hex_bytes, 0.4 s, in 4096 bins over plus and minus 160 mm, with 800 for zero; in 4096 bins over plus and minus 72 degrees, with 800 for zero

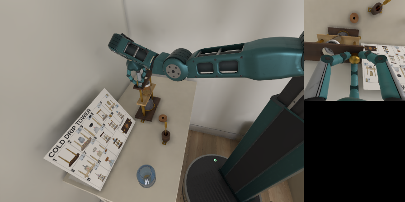R -101 457 619, 0 100 0, -70 0 -72, 25, tips 0 -20 152, 19 11 153, -18 10 152. Base. Camera 1474, -5 70 71, 100 7 0

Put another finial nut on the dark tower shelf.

8098027FF7FE801364CB28007E17FC82081C8007D9818802800800800
